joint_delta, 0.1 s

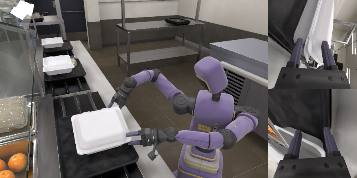R joints 73 133 -51 112 96 -65 -52, 245 -498 76, 43 -39 -81, -53 61 -58, 44. L joints 105 -20 -88 60 -118 15 -61, 416 -325 81, 30 -93 -19, 6 -18 98, 37. Torso joints 156. Camera 1014 -62 680, -82 -33 -47, -38 93 0

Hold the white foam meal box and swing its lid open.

R479512537482549430461500 L502500503500499499500500
